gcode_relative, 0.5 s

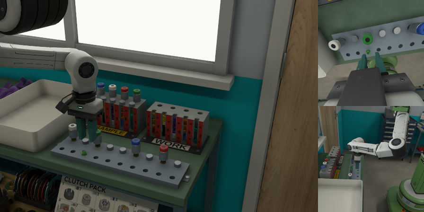R 650 115 884, 0 0 -100, 0 -100 0, 26. Base. Camera -131 -412 1434, 84 32 -44, 36 -93 2

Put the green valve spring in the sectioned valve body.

G91 G1 X-6.4 Y8.7 Z-28.1
